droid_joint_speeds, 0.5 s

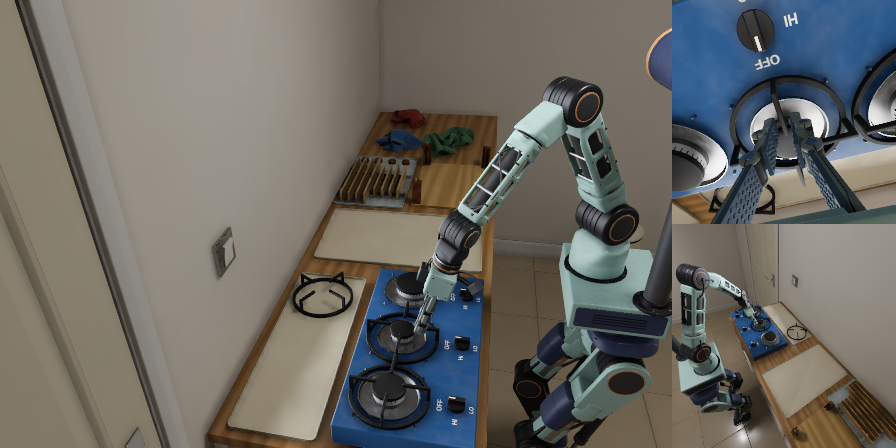R joints -33 22 5 116 -21 31 54, 443 260 979, 26 1 -96, 0 100 1, 18. Torso joints 390. Base. Camera 339 1294 1886, 24 -82 -51, -97 -25 -5

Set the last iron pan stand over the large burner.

[0.16, -0.08, 0.04, -0.19, 0.17, 0.27, -0.19, 0.85, 0.000, 0.000, 0.000, 0.000]
